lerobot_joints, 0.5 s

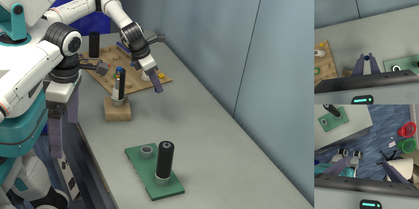R joints 142 62 -98 116 -50 113 -120, 300 -279 1151, 0 0 -100, 0 -100 0, 128. L joints 103 62 -98 123 -111 88 87, 481 308 955, 41 20 -89, 44 -90 0, 20. Torso joints 331. Base. Camera 557 -1138 1864, -4 83 -56, 99 12 10
{"right_j1.pos": 141.8, "right_j2.pos": 62.4, "right_j3.pos": -97.5, "right_j4.pos": 115.7, "right_j5.pos": -50.0, "right_j6.pos": 113.0, "right_j7.pos": -119.9, "right_grip.pos": 100, "left_j1.pos": 102.6, "left_j2.pos": 62.0, "left_j3.pos": -98.4, "left_j4.pos": 122.7, "left_j5.pos": -110.6, "left_j6.pos": 87.8, "left_j7.pos": 87.2, "left_grip.pos": 15, "t1.pos": 331.1, "forward.pos": 0.0, "left.pos": 0.0, "turn_left.pos": 0.0}

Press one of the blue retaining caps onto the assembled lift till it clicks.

{"right_j1.pos": 141.8, "right_j2.pos": 62.5, "right_j3.pos": -97.5, "right_j4.pos": 115.7, "right_j5.pos": -49.9, "right_j6.pos": 113.1, "right_j7.pos": -119.9, "right_grip.pos": 100, "left_j1.pos": 102.1, "left_j2.pos": 34.3, "left_j3.pos": -94.1, "left_j4.pos": 110.3, "left_j5.pos": -106.2, "left_j6.pos": 93.5, "left_j7.pos": 99.4, "left_grip.pos": 0, "t1.pos": 331.3, "forward.pos": 0.0, "left.pos": 0.0, "turn_left.pos": 0.0}
